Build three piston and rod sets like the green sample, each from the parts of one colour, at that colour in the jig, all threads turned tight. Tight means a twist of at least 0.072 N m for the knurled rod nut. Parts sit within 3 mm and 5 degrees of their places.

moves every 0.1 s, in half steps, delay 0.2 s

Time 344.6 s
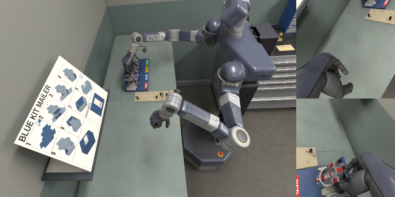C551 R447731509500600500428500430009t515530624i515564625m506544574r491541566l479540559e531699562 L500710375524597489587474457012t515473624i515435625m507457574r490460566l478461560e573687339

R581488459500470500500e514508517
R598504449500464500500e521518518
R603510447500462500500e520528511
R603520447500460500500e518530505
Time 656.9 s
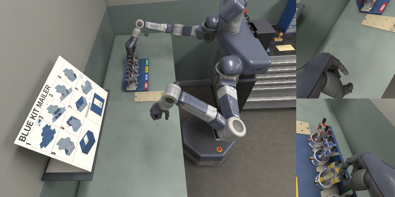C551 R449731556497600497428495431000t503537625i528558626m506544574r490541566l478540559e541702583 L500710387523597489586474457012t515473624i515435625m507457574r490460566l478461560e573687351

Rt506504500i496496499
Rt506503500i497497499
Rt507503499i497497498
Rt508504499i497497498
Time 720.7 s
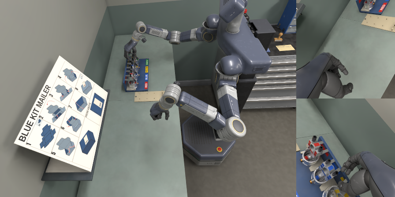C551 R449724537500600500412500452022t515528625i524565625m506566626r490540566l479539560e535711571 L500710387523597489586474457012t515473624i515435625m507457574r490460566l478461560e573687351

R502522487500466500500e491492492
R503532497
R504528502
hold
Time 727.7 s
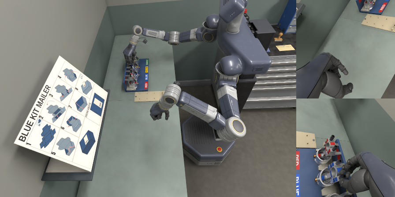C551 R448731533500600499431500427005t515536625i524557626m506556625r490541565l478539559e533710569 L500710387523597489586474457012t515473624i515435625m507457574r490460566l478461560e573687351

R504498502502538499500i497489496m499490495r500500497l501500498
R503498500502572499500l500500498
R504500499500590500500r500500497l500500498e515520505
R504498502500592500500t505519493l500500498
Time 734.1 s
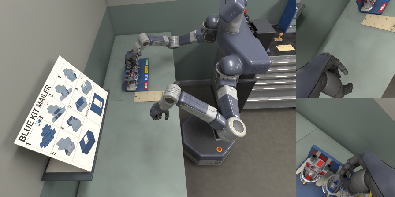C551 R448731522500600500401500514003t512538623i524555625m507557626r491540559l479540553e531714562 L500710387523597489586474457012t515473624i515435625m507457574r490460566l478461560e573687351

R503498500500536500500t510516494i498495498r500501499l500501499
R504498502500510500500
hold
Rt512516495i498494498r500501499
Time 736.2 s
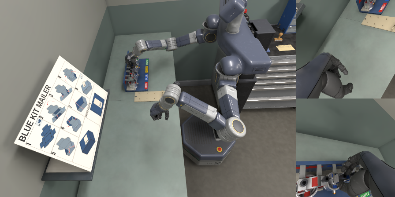C551 R449731522500600500422500562022t515528624i524566625m506565626r490540565l478540558e525711552 L500710387523597489586474457012t515473624i515435625m507457574r490460566l478461560e573687351

R502500506499414498500
R504498507498404501500
R502498506498402501500
R500498503498402501500
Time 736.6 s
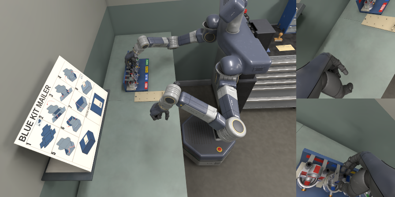C551 R449731522501600500402501519023t515528624i524566625m506565626r490540566l479539560e529713559 L500710387523597489586474457012t515473624i515435625m507457574r490460566l478461560e573687351

R500500503498402501500e503484521
R500498503498402501500
R500496503498424501500
R501498502498464501500
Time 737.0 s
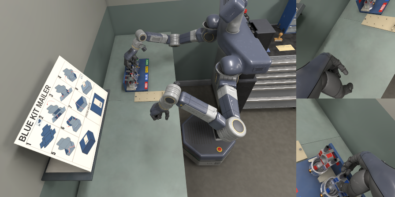C551 R448731522501600501415501448023t515528624i524566625m506565626r490540566l479539560e533713566 L500710387523597489586474457012t515473624i515435625m507457574r490460566l478461560e573687351

hold
hold
hold
R501498502
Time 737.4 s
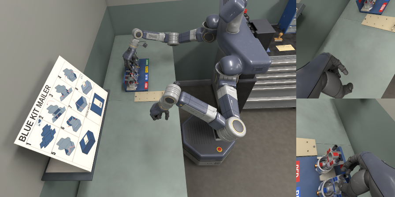C551 R448731522500600500430500428023t515528624i524566625m506565626r490540566l479539560e531710566 L500710387523597489586474457012t515473624i515435625m507457574r490460566l478461560e573687351

Rt500504500i500495500m500495500
Rt500505500
Rt500505500i500494500m500494500
Rt500505500i500494500m500494500
Rt500504500i500494500m500494500
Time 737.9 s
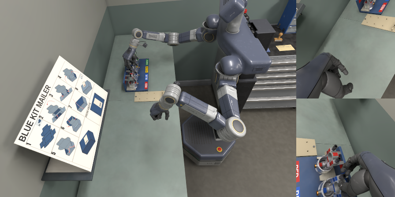C551 R448731522500600500430500428016t515531624i524562626m507562626r490540566l479539560e531710566 L500710387523597489586474457012t515473624i515435625m507457574r490460566l478461560e573687351

Rt500504500m500494500
Ri500500499m500500499
Rt501507498i499495498m499496498r500501499l500500499
Rt501514495i498492497m499493496r500500497l500500497
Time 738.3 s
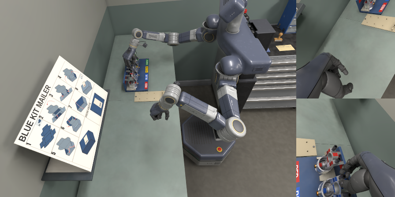C551 R448731522500600500430500428007t515535625i524557626m507556626r490540566l479539560e531710566 L500710387523597489586474457012t515473624i515435625m507457574r490460566l478461560e573687351

Ri498491497l501500497
R504498502500506500500t501513495i498490497m500493497r500500497
R504500502500538500500t502513495r500500497l501501497
R504500502500572500500t502514495m500493497
R506500500500588500500r500500497
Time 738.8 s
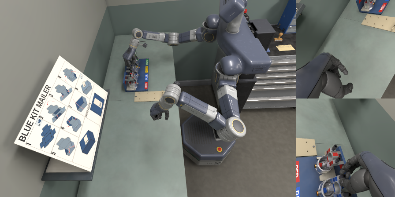C551 R448731522500600500429500430004t515537624i524557626m506555625r490540563l479539557e532711566 L500710387523597489586474457012t515473624i515435625m507457574r490460566l478461560e573687351

R504500499500592500500t503516494i497491496m499491495r500500497l500500498
R503500500500594500500t505518493i497490496m499489494l500500498e482496476
R503498500500588500500t508518493m499488494r499501497l500500498
R503498503500554500500l500501498
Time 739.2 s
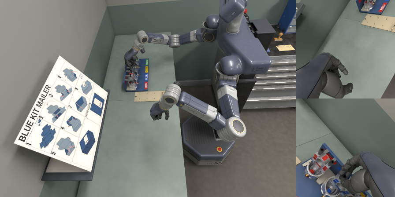C551 R448731522500600500401500483003t511538623i524555625m506556626r491540560l479540554e533715565 L500710387523597489586474457012t515473624i515435625m507457574r490460566l478461560e573687351

R503498503500520500500t511517494m499487494
hold
Rt512517494r500501499l500501499
Rt509513496i498494498m500490495
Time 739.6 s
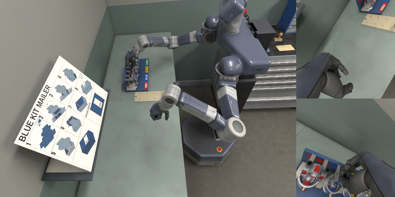C551 R448731522500600500403500524001t509539623i524553625m506557626r490541557l479541552e530714561 L500710387524597489586474457012t515473624i515435625m507457574r490460566l478461560e573687351

R501498502t503504499i499498499m500497499
R503498500t500499500i500501500m500501500r500499501l500499501
Rt500497500i500502500m500503500
Rt501496500i500503500m500503500
Rt501496500i500504500m500504500
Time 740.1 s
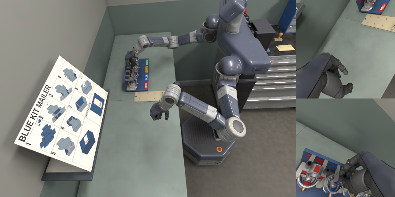C551 R448731522500600500403500525002t509539623i525554625m506557626r490541556l478542551e530713560 L500710387523597489586474457012t515473624i515435625m507457574r490460566l478461560e573687351

R501500502t503493501i500511500m500507499r500500503l501499502
Rt504494501i499511500m501506499r500499504l501498503
Rt504495501i499508500m501503499r500500507l501499505
Ri499502500r500501504
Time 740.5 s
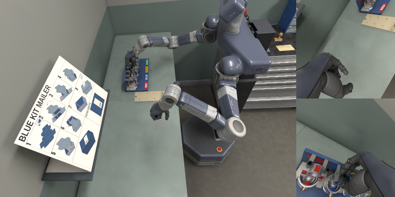C551 R448731522500600500403500525013t510533623i525559625m506563626r490540558l478541552e530713560 L500710387523597489586474457012t515473624i515435625m507457574r490460566l478461560e573687351

Rt502499500i500499500r500501503l500500503
Rr500500502
Rr500500502l500500502
R503494503
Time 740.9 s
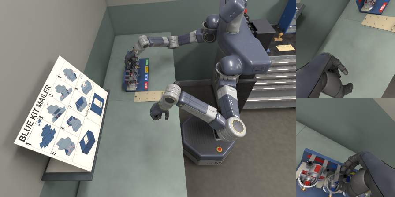C551 R448731522500600500403500525022t514529624i524566625m506566625r490540564l479539557e530713560 L500710387523597489586474457012t515473624i515435625m507457574r490460566l478461560e573687351

R503476500500498500500
R503460497500490500500
R502468490500472500500
R500486484500454500500
R500496482500444500500e506496513
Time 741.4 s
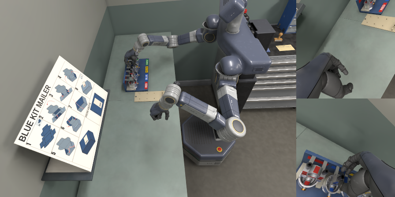C551 R448727521500600500402500522022t515529624i524566625m507566625r490540566l479539559e529711560 L500710387523597489586474457012t515473624i515435625m507457574r490460566l478461560e573687351

R501498480500442500500e505494512
R503496482498442501500
R501496480497444500500
R501496480500444500500
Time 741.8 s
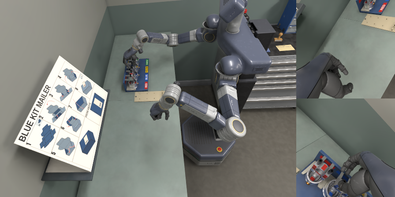C551 R448725517500600501402501483022t515529624i524566625m507566625r490540566l479539559e530710563 L500710387523597489586474457012t515473624i515435625m507457574r490460566l478461560e573687351

R503498479500444500500
R503506482498448501500
R501516486498458501500
R502528493500476500500
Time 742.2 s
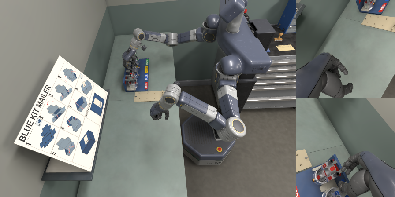C551 R448724512501600500418501443022t515529624i524566625m507566625r490540566l479539559e528708562 L500710387523597489586474457012t515473624i515435625m507457574r490460566l478461560e573687351

R502532499500492500500
R503522500
hold
R503500503
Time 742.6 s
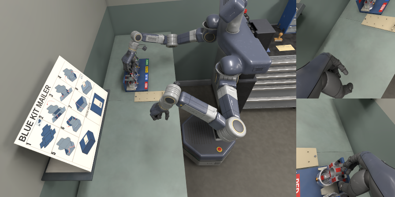C551 R448730510500600500431500428022t515529624i524566625m507566625r490540566l479539559e528710560 L500710387523597489586474457012t515473624i515435625m507457574r490460566l478461560e573687351

hold
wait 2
Rt500503500i500496500m500495500
hold
Ri500496500m500495500
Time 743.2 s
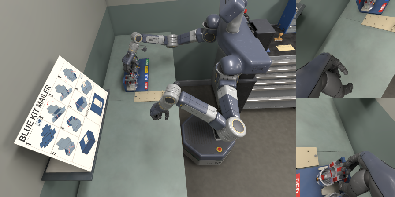C551 R448731510500600500431500428022t515529624i524566625m507566625r490540566l479539559e528711560 L500710387523597489586474457012t515473624i515435625m507457574r490460566l478461560e573687351

Rt500503500i500496500m500495500
Ri500496500m500495500
Rt500503500i500496500m500495500
Rt500503500i500496500m499500500
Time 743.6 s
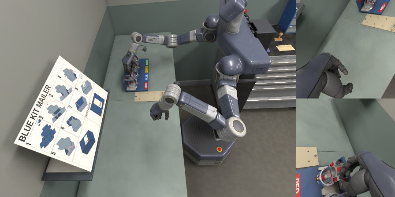C551 R448731510500600500431500428012t515532624i524560625m507559625r490540566l479539559e528711560 L500710387523597489586474457012t515473624i515435625m507457574r490460566l478461560e573687351

Rt500503500i499495500
Rt500503501i499500500m500501500
Rt500500501i499499500m500499500
Rt501505498i499496498m500496498r500500499
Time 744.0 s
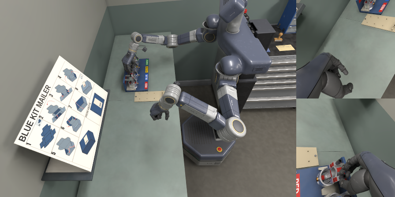C551 R448731510500600500431500428008t515535624i524557626m506558625r490540566l479539559e528711560 L500710387523597489586474457012t515473624i515435625m507457574r490460566l478461560e573687351

Rt501509496i499493497m500494497r500500497l500500497
Rt501513495i499491497m500493497l501500497
Rt501512496i499493498r500500497
R504498502500522500500m500495498r500500497l501501498
R504498502500560500500l500500498e509510511
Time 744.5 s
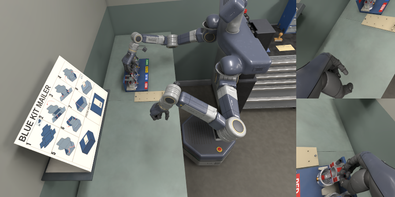C551 R448731510500600500431500428004t515537624i524556625m506556625r490540563l479539557e528711560 L500710387523597489586474457012t515473624i515435625m507457574r490460566l478461560e573687351

R506498500500586500500r500500497l500500498
R506498500500596500500t503512496i498493497m499494497r500500497l500500498
R503498500500598500500t504514495i498492497m499491496l500501498
R503498500500598500500t505511496i498494497m499492496r500501497l500501498
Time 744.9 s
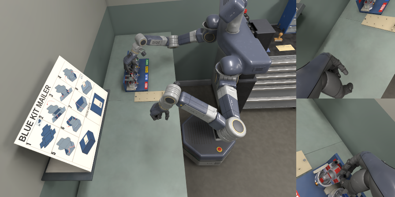C551 R448731510500600500405500467004t513538623i524555625m507558625r490540560l479540554e530713561 L500710387523597489586474457012t515473624i515435625m507457574r490460566l478461560e573687351

R503498500500598500500t506510497i498495498l500501498
R501498502500598500500t507510497e466472434
R503496503501576502500m500491496r499501499l500501499
R504496505501536502500t508511496
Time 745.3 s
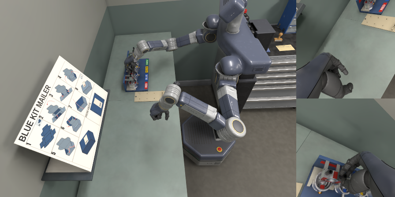C551 R448731509500600499408501539003t511539623i524554624m506558625r490541557l478541552e525712552 L500710387524597489586474457012t515473624i515435625m507457574r490460566l478461560e573687351

R504498505500510500500m500490496r499502499
Rt507513496i499496499m500489495
Rt506514494i498495498m499488494
Rt502507497i499497499m499493497
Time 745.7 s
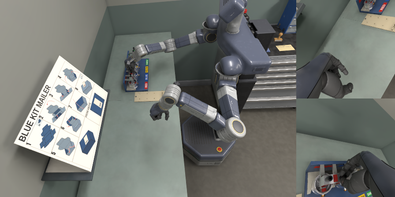C551 R448731509500600500421500562003t514538623i524553624m506559626r490542556l478542551e522709544 L500710387524597489586474457012t515473624i515435625m507457574r490460566l478461560e573687351

R503498503t497500500i500500499m499500500r500499500
Rt497498500i500502500m501502500
Rt498497500i500504500m501503500
Rt499496500i500505501m500503500
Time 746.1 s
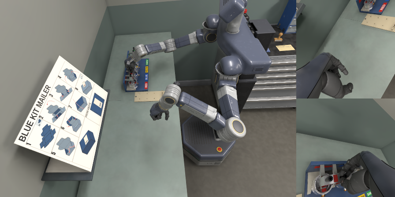C551 R448731509500600500421500562004t514538623i524553624m505560626r490542556l478542551e522709544 L500710387524597489586474457012t515473624i515435625m507457574r490460566l478461560e573687351

Rt500493500i501509500m500505499r500499502l500499501
Rt501494501i500509501r500499506l500500503
R501500502i500509501m500502500l500499504
Rt501498501i499503501
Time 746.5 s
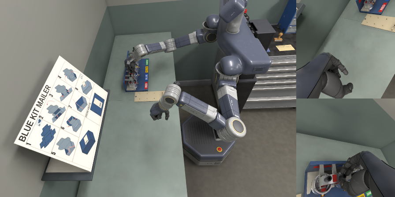C551 R448731509500600500421500562016t513532623i524561625m506565625r490541557l478541552e522709544 L500710387523597489586474457012t515473624i515435625m507457574r490460566l478461560e573687351

Rt501499500m500499500r500500502l501498505
Rr500500502l501498503
Rr500500502l501499503
Rr500500502
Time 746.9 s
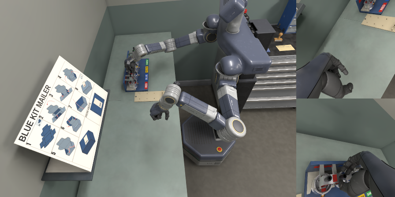C551 R448731509500600500421500561022t514529624i524566626m506566625r490541562l478540557e522709544 L500710387523597489586474457012t515473624i515435625m507457574r490460566l478461560e573687351

R503498503500478500500r500500502l500500502
R502500506500440497500l500500501
R504500507499414498500e527520564
R504498507498404501500e530516564
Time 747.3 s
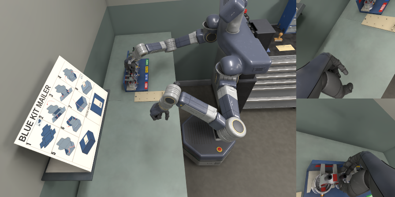C551 R448731509500600500414500551022t515529624i523566626m506565625r490541565l479539559e523709546 L500710387523597489586474457012t515473624i515435625m507457574r490460566l478461560e573687351

R504498505498402501500e526510551
R501498502498402501500
R500500503498402501500
R500498503499404498500
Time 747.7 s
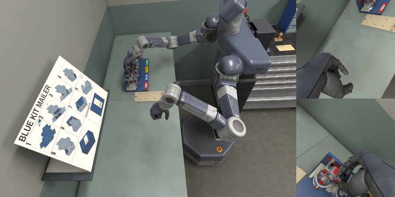C551 R448731510501600501402501482022t515529624i523566626m506565625r490541565l478539560e529713558 L500710387523597489586474457012t515473624i515435625m507457574r490460566l478461560e573687351

R498496501497426500500
R500496500497462503500
hold
hold
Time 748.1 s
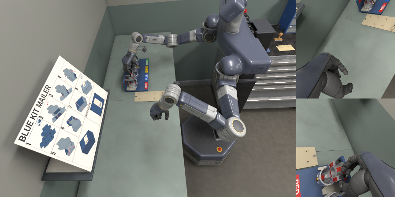C551 R448731510501600500430500429022t515529624i523566626m506565625r490541565l478539560e528710560 L500710387523597489586474457012t515473624i515435625m507457574r490460566l478461560e573687351

hold
R503500503
hold
R503500503
R503500503
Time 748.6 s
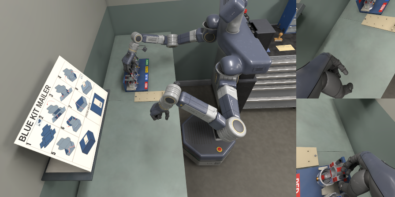C551 R448731510500600500431500428022t515529624i523566626m506565625r490541565l478539560e528710560 L500710387523597489586474457012t515473624i515435625m507457574r490460566l478461560e573687351

R503500503
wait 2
Rt500503501i500494500m500495500
hold
Rt500504500i500494500m500495500
Rt500505500i500494500m500495500
Rt500505500i500499500m500495500
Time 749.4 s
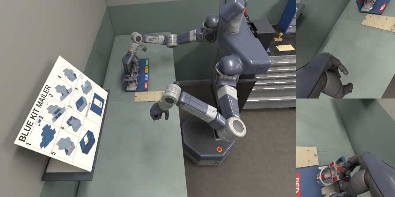C551 R448731510500600500431500428016t515531625i524562626m506562625r490541565l478539560e528710560 L500710387523597489586474457012t515473624i515435625m507457574r490460566l478461560e573687351

Rt500505500m500495500
Rt500505500i500500499m500495500
Rt500502499i500496499m500499499
Rt501508497i499492498m500496497r500500499l501500499
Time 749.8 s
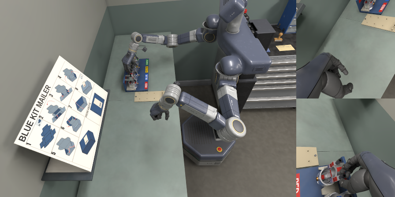C551 R448731510500600500431500428007t515536625i524560626m506557626r490541565l478539560e528710560 L500710387523597489586474457012t515473624i515435625m507457574r490460566l478461560e573687351

Rt502515494i498489497m500493496r500500497l501500497
Rt502517494m500492496
Rt501513495i498492497m500494497r500500497l501500497
R504498502500522500500i498491497m499495498r500500497l501500497
R504498502502558499500
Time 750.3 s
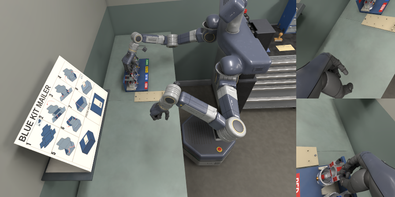C551 R448731510500600500431500428003t515538624i524558626m507555625r490541563l479539557e528710560 L500710387523597489586474457012t515473624i515435625m507457574r490460566l478461560e573687351

R504498502502582499500t502512496r500500497l500500498
R504498502501592502500t503513496m500494497r500501497l500500498e498504491
R503498500501594502500t505511496
R503498500500592500500r500501498l500501498
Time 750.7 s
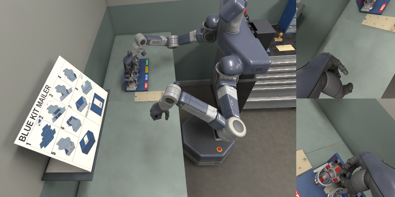C551 R448731510501600500406501466002t513539623i524558626m506555625r490540559l479539554e530713561 L500710387523597489586474457012t515473624i515435625m507457574r490460566l478461560e573687351

R501498502498572501500t507511496r500501498
R503498503501536502500
Rt508512496m500496498r500501499l500501499
Rt509514495i497491496m500495497r499501499
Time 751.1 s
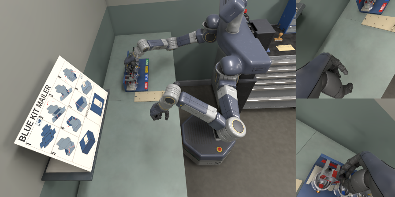C551 R448731510500600500403500523002t511539623i525557626m506554624r490542557l479540552e527712554 L500710387524597489586474457012t515473624i515435625m507457574r490460566l478461560e573687351

Rt509515495i497490496m499494497l500501499
Rt505508498i498495498m500497499
Rt500499500i500500501m500500501r501499500l500499501
Rt500498500i500501500m500502500l500499501
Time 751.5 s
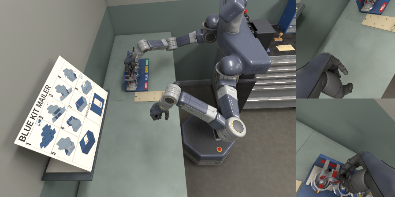C551 R448731510500600501403500524001t511539623i524557626m506554624r490543556l478541551e526712554 L500710387523597489586474457012t515473624i515435625m507457574r490460566l478461560e573687351

Rt500497500i500502500m500503500
Rt500496500i500503499m500504500
R503498500t501492500i500507499m500509500r500499502l501500502
Rt503493500i500507499m500508500r500499504l501500503
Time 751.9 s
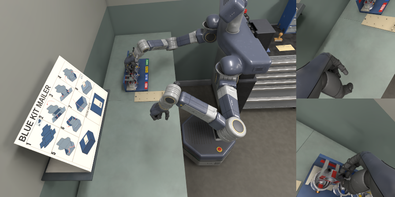C551 R448731510500600501403500524007t511537623i525560626m506556624r491542556l478540552e526712554 L500710387523597489586474457012t515473624i515435625m507457574r490460566l478461560e573687351

Rt503495501i499504500r499499507l501499503
Rt503498501l500499505
Ri499499500m500501501r500500504l500499504
Rr500500502l500500504
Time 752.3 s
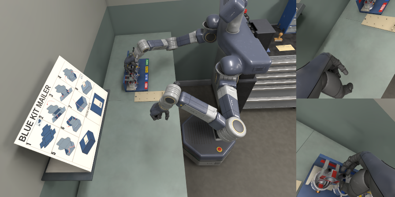C551 R448731510500600501403500524021t513529624i524567625m506564625r490540562l479540555e526712554 L500710387523597489586474457012t515473624i515435625m507457574r490460566l478461560e573687351

Rr500500502
Rr500500502
hold
hold
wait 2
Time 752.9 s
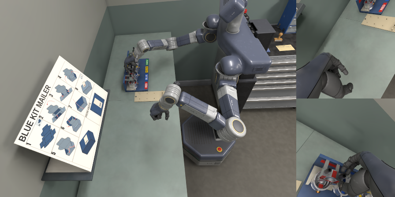C551 R448731510500600501403500524022t515529624i524566625m506565626r490540566l478539560e526712554 L500710387523597489586474457012t515473624i515435625m507457574r490460566l478461560e573687351

hold
R503498500
hold
R501498502
hold
R501498502497494500500
R503498503497462500500e511502525
R504500505498430501500
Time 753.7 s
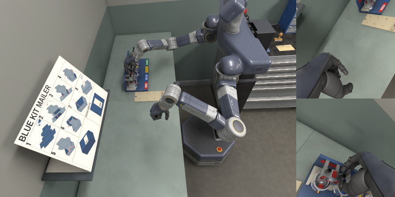C551 R448731510500600501403500523022t515529624i524566625m506565626r490540566l478539560e526712553 L500710387523597489586474457012t515473624i515435625m507457574r490460566l478461560e573687351

R502500506498412501500
R501500504500408500500
R500498503500408500500
R500498503498414501500
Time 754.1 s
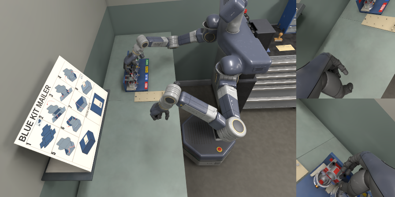C551 R448731510501600500404501471022t515529624i524566625m506565626r490540566l478539560e529713560 L500710387523597489586474457012t515473624i515435625m507457574r490460566l478461560e573687351

R500498503497446503500
R503498500498480501500
hold
hold
